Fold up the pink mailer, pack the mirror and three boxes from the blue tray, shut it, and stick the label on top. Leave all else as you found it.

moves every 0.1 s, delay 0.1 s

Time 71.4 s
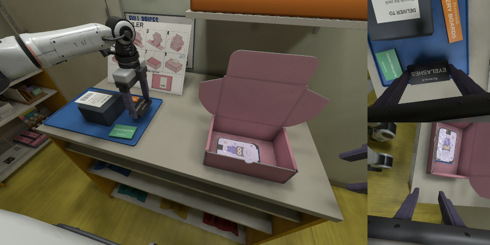C545 R582569284490595529528475593050e634536213 L458594364500600500527500596099e405529311 E516545

L501477499500501500500
L505458496500503500500e504479499
L517463482500513500500e504481499
L528478469500523501500
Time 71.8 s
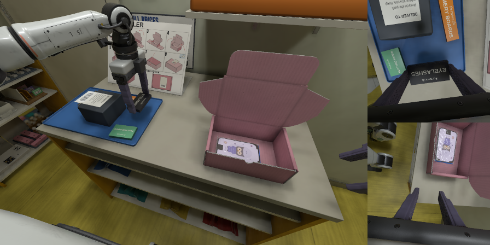C545 R582569284490595529528475593050e634536213 L459584364501600500529500596099e406525311 E516545

L537490460500529501500
L542494455500533500500
L544496454499534500500
L545498458499533500500
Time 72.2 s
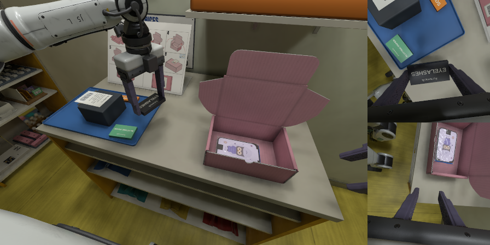C545 R582569284490595529528475593050e633536213 L474577347500600501566500575099e409521312 E516545

L548499464499530500500
L550500471499526499500
L553501479499523499500e544494509
L555502484499521500500
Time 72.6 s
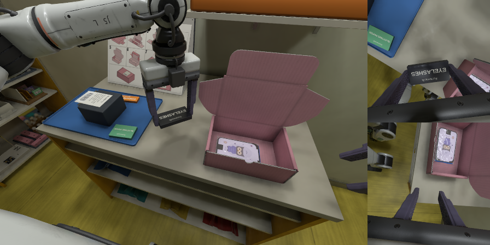C545 R582569284490595529528475593050e633536213 L495577331499600500593500538099e423520316 E516545

L556502487500520500500
L556503487500520499500
L556503487500520499500
L556503488500520499500
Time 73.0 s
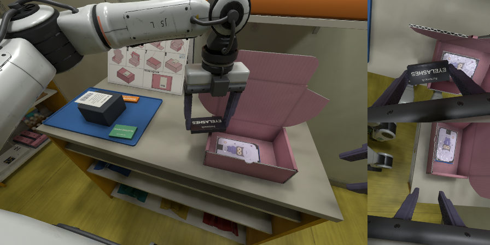C545 R582569284490595529528475593050e633536213 L520578324499600500600501506099e446519318 E516545

L556502488500520499500
L552502489501518499500
L532501493501511499500
hold
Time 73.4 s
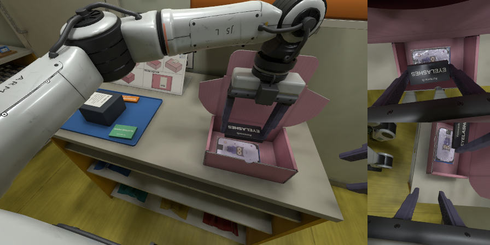C545 R582569284490595529528475593050e633536213 L544579318499600500597501476099e471520312 E516545

hold
hold
hold
hold
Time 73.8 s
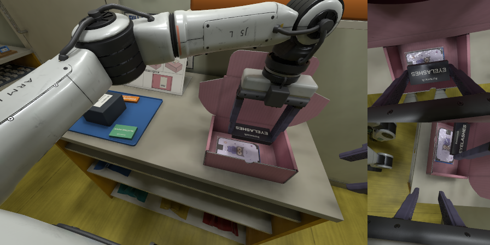C545 R582569284490595529528475593050e634536213 L547579318500600500596500473099e473520311 E516545

L500516501
L501533501
L500539500
L500536500
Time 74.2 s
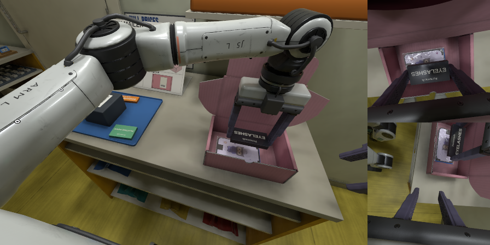C545 R582569284490595529528475593050e634536213 L547586318500600500596500473099e473524312 E516545

L500529500
L500521500500500500511
L500511500
L500504500
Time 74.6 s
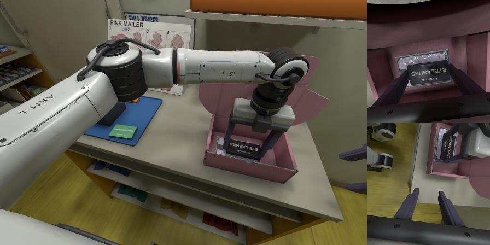C545 R582569284490595529528475593050e633536213 L547599318500600500596500474099e472531313 E516545

hold
hold
hold
R522500497 L500475501
R540500495500500499500 L498452501500500500493
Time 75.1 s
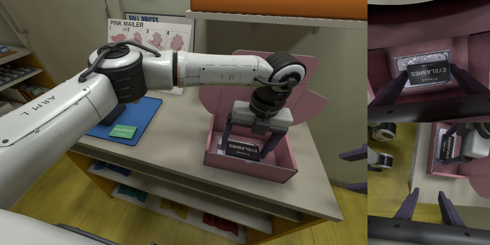C545 R582569284490595529528475593050e633536213 L547600318500600500596500474110e472531313 E516545

R530500495 L489451501
L476463505
L459478510500499500500
L445491512
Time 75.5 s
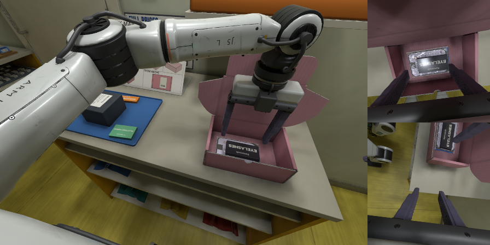C545 R593569282490595529528474593050e633536203 L542581319500600500596500474103e467522314 E516545

L439496512499499500500
L437497513499499501500e440499505
L437498513499499501500e441500500
L438497513499499501500e442501495
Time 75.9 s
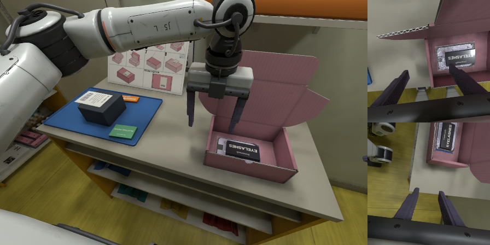C545 R593569282491595529528474593050e634536203 L520578324501600500597499475103e442521318 E516545

L438498513500499501500
L437498513500498501500
L437499513
L438501513499498501500
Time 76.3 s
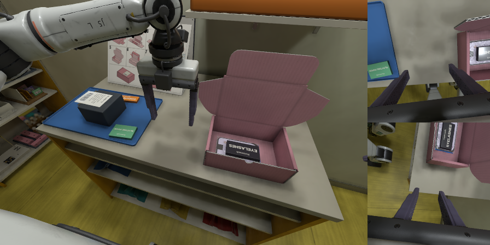C545 R593569282491595529528474593050e633536203 L488577331501600501597499477103e416522315 E516545

L439502513500497501500
L438502513500497501500
L438502513499497501500e463505473
L443502512
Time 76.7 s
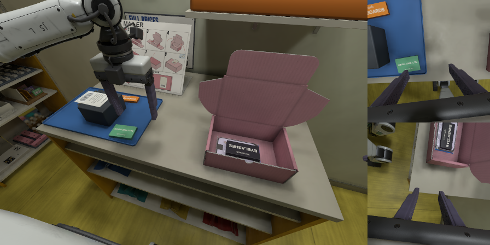C545 R593569282491595529528474593050e633536203 L461577337501600500598499481103e395526304 E516545

L465501507500499501500
L488500502
hold
hold
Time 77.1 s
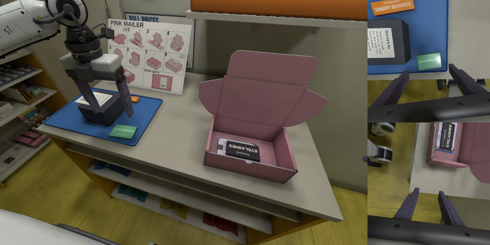C545 R593569282491595529528474593050e634536203 L445578340500600500598499483103e386528297 E516545

hold
hold
L501519501500499500493
L501538502
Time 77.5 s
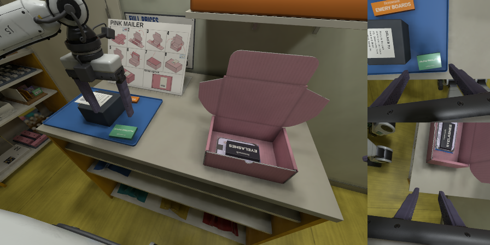C545 R593569282491595529528474593050e634536204 L445578340500600500598500483103e386528297 E516545

L501544501
L501541501
L500535500
L500527500
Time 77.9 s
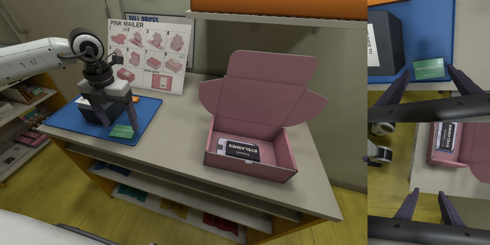C545 R593569282491595529528474593050e633536204 L445597341500600499599500483096e385534297 E516545

L500515500
hold
hold
L500500500500500500486
hold
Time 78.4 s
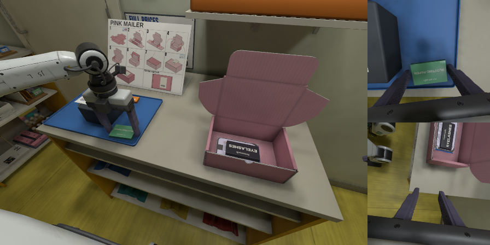C545 R593569282491595529528474593050e634536204 L445603341500600500599500483096e385536296 E516545

hold
hold
hold
hold
L500497500500500500497
